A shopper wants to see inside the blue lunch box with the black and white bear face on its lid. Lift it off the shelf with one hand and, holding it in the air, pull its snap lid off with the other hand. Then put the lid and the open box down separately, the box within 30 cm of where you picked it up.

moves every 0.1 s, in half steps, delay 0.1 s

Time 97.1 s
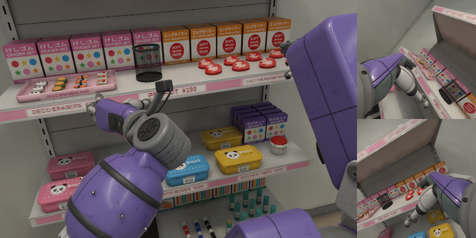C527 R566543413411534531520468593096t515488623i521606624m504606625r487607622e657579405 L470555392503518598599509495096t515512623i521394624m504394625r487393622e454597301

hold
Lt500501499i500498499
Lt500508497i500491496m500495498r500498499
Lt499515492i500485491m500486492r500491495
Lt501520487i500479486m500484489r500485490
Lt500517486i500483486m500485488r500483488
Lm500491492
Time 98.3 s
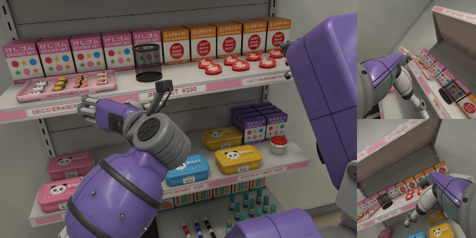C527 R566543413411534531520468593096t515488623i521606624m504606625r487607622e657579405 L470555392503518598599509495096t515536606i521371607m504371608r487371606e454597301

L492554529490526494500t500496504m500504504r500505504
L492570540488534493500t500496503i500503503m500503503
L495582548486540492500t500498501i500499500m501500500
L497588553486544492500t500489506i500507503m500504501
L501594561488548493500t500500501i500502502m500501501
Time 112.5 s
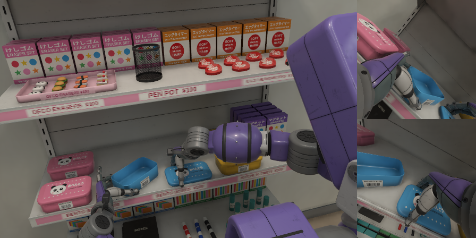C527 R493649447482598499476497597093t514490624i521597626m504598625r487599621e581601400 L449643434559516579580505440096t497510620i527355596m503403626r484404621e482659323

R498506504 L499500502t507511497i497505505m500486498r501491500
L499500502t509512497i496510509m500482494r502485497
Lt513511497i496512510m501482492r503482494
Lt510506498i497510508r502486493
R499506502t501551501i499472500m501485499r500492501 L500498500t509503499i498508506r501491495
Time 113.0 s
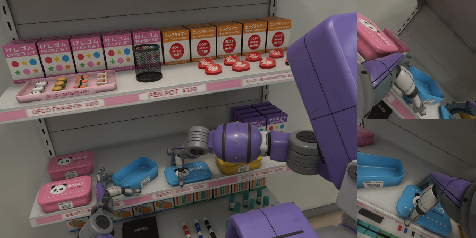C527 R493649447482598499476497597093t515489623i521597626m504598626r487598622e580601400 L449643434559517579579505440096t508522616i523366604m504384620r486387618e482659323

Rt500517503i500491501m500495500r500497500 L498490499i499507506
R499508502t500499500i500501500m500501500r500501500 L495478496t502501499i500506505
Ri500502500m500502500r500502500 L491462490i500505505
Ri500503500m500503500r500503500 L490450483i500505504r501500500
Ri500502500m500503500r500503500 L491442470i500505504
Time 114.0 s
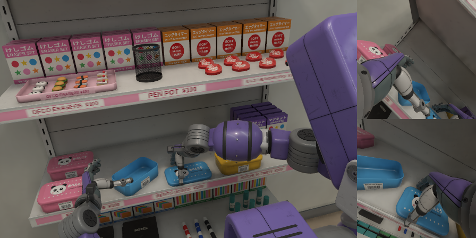C527 R493646447482598500476496597096t515488623i521602625m504603625r487603622e581600401 L447622417559517579580505440096t515525616i521381617m504381618r488381614e475653312

R520440456514500504500t500499500i500504499m500503500 L515480428
R532446433522500505500m500503500 L512488440
R540458419527500507500 L510492454
R544470410529500508500 L509496467
R543482414528500505500 L505498483
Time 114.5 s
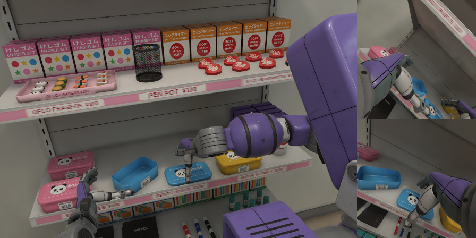C527 R501631432476595519477476594096t515488623i521606624m504606625r487607622e593590407 L451617401559517579580505440096t515525616i521381616m504381618r488381614e479655300

R535490428522500505500 L500500494
R526494444516500502500
R521496461513500501500
R511498479506500500500
R503500493
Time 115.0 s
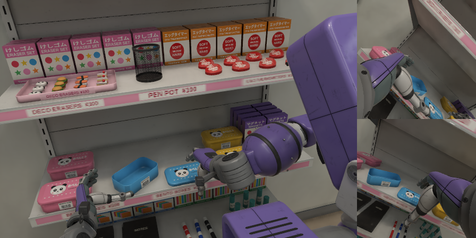C527 R508628417473590535478459589096t515488623i521606624m504606625r487607622e596585408 L451617399559517579580505440096t515525616i521381616m504381618r488381614e480656298

hold
hold
hold
hold
hold
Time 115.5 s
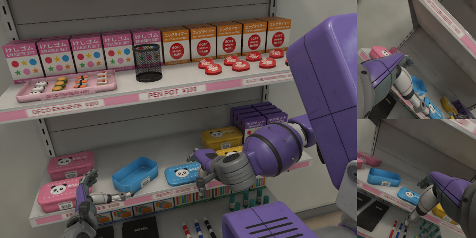C527 R509628416473590535478459588096t515488623i521606624m504606625r487607622e596585407 L451617399559517579580505440096t515525616i521381616m504381618r488381614e480656298

hold
hold
hold
hold
hold
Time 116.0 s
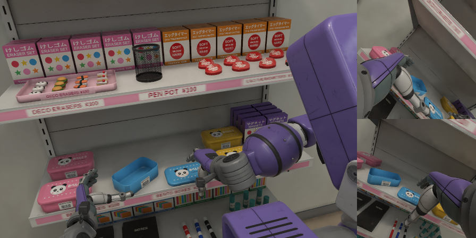C527 R509628416473590535478459588096t515488623i521606624m504606625r487607622e596585407 L451617399559517579580505440096t515525616i521381616m504381618r488381614e480656298

done
